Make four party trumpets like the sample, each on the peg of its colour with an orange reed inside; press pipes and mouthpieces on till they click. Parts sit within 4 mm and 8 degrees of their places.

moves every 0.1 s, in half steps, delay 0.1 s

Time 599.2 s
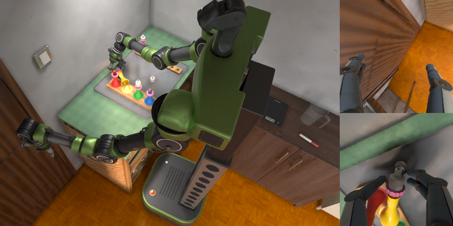C557 R436815537500600501572500569046t500468645i512531647m488530647e511737492 L359793376453588509586548483126t500575645i512426647m488426647e456740357

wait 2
Rt500501501m500499501
Rm500497500
hold
Rt500502500m500497499
Rt500503500m500497499
Rm500497499
Rt500503500m500497499
Rt500503500m500497499
Rm500497499
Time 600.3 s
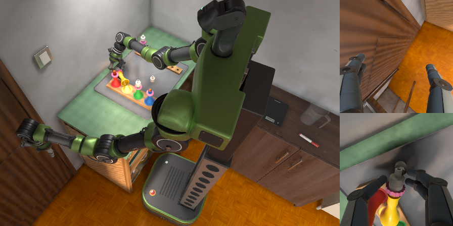C557 R436815537499600500572500569039t500472646i512531647m488525646e511737492 L359793376453588509586548483126t500575645i512426647m488426647e456740357

Rt500503500m500497499
Rt500503500m500497499
Rm500497499
Rt500503500
Rt500503500m500498500
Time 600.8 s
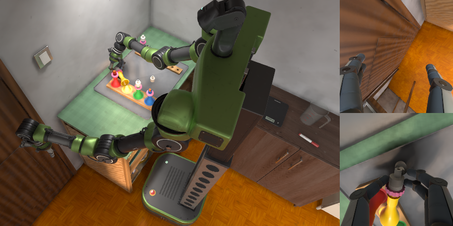C557 R436815537499600500572500569033t500476646i512531647m488521644e511737492 L359793376453588509586548483126t500575645i512426647m488426647e456740357

Rm500498500
Rt500503499
Rt500504499
R503496497
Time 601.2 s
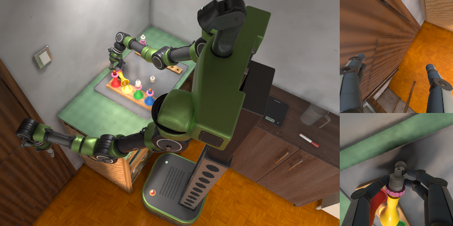C557 R436815537499600500572500569031t500478646i512531647m488521645e511737492 L359793376453588509586548483126t500575645i512426647m488426647e456740357

Rm500497499
hold
Rt500502500
hold
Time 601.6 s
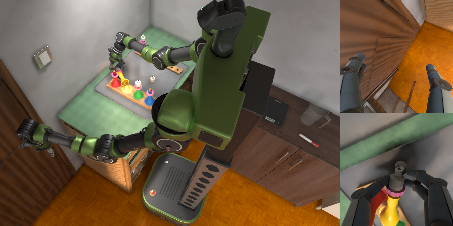C557 R436814537499600501572500569030t500479646i512531647m488522645e511737492 L359793376453588509586548483126t500575645i512426647m488426647e456740357

hold
hold
R504492498
R504486495498500499500
R505480494
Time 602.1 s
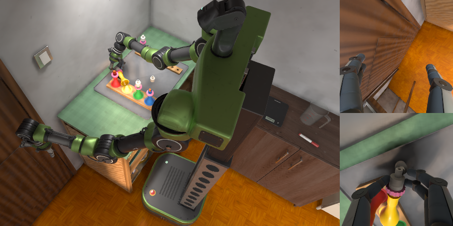C557 R436814537499600500572500569030t500479646i512531647m488522645e511737492 L359793376453588509586548483126t500575645i512426647m488426647e456740357

R506476492
R509470492500502500500
R515466489500506500500
R519460487500510500500
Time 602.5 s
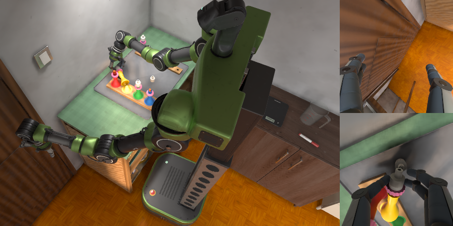C557 R437811536500600500572500569030t500479646i512531647m488522645e513739491 L359793376453588509586548483126t500575645i512426647m488426647e456740357

R523456483500512500500
R524454478500512500500
R524456475500512500500
R518468481
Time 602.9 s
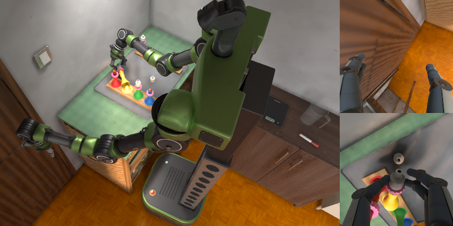C557 R440804534500600500577500564030t500479646i512531647m488521645e518744486 L359793376453588509586548483126t500575645i512426647m488426647e456740357

hold
hold
hold
hold
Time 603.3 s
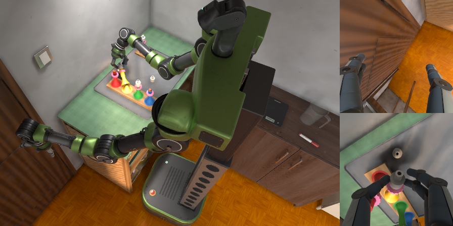C557 R442800532500600500579500562030t500479646i512531647m488521645e520747484 L359793375453588509586548483126t500575645i512426647m488426647e456740357

hold
R511484483500506500500
R520470470500510500500
R526462457500512500500
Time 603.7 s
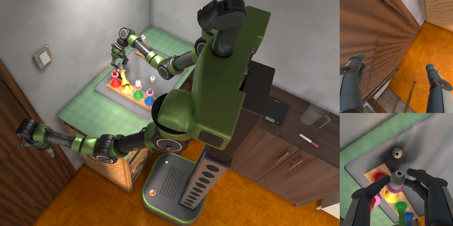C557 R442799531500600500579500561030t500479646i512531647m488521645e520747483 L359793376453588509586548483126t500575645i512426647m488426647e456740357

R526462454500510500500
R524468450498508499500
R521474450
R520480449
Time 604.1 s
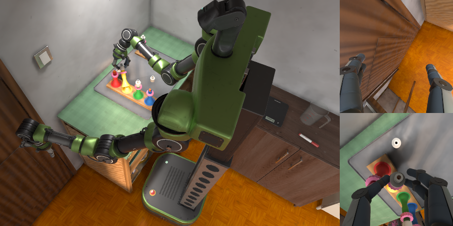C557 R446793524500600500583500556030t500479646i512531647m488521645e525752477 L359793375453588509586548483126t500575645i512426647m488426647e456740357

R520482449500500500500
R520488452
R522490453
R519494456
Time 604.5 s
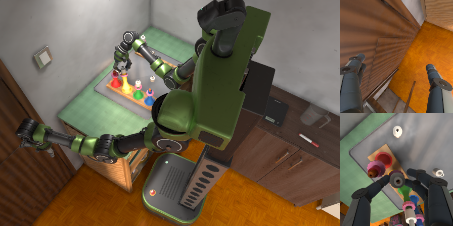C557 R450790515500600500583500555030t500479646i512531647m488521645e530755472 L359793376453588509586548483126t500575645i512426647m488426647e456740357

R516496459
R515496463
R514498468
R515498470
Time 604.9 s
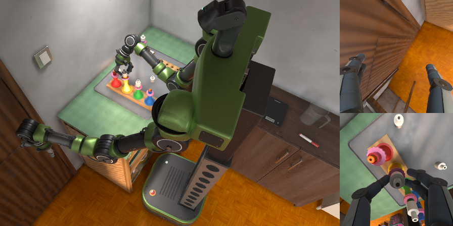C557 R452790508500600500583500555030t500479646i512531647m488521645e533758467 L359793375453588509586548483126t500575645i512426647m488426647e456740357

R512500473
R510500479
R507500485
R506500490
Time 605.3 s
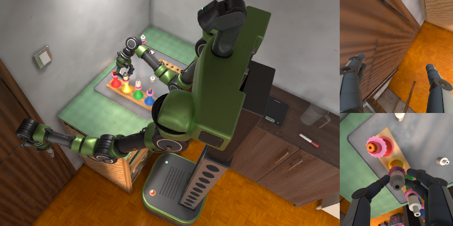C557 R454790503500600500583500555030t500479646i512531647m488521645e536759464 L359793375453588509586548483126t500575645i512426647m488426647e456740357

hold
hold
hold
hold
R502502501
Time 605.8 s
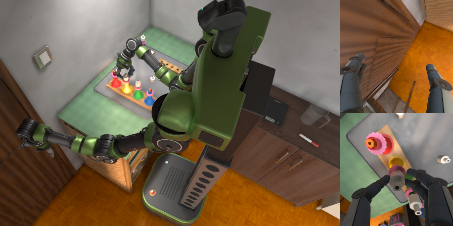C557 R455790502500600500583500555030t500479646i512531647m488521645e537759464 L359793375453588509586548483126t500575645i512426647m488426647e456740357

R502504501
R502504501
hold
hold
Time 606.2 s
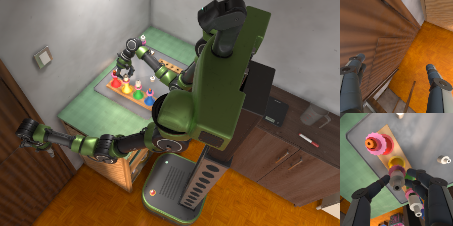C557 R455791502500600500583500555030t500479646i512531647m488521645e537759464 L359793375453588509586548483126t500575645i512426647m488426647e456740357

hold
hold
hold
R502502501
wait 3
Rt500501500m500499500
Rt500501500m500500501
Rt500498500i500502500m500502500
Rt500497500i500503500m500503500
Rt500495500i500505500m500504500
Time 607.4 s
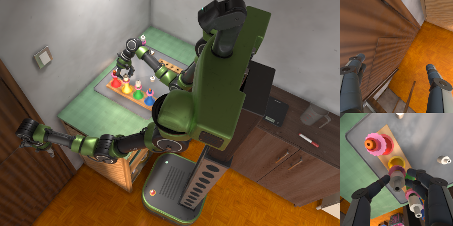C557 R454791503500600500583500555032t500478646i512531647m488522645e537759464 L359793375453588509586548483126t500575645i512426647m488426647e456740357

Rt500489500i500507500m500508501
Rt500490499i500504500m500508501
Rt500493499i500500499m500505501
Ri500496500m500503501
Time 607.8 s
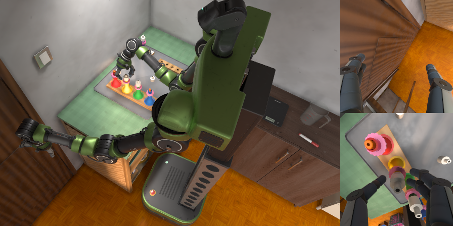C557 R455791503500600500583500555048t500468646i512537647m488530646e537759464 L359793375453588509586548483126t500575645i512426647m488426647e456740357

Ri500495500
hold
Ri500498500
R501496498
R501494498
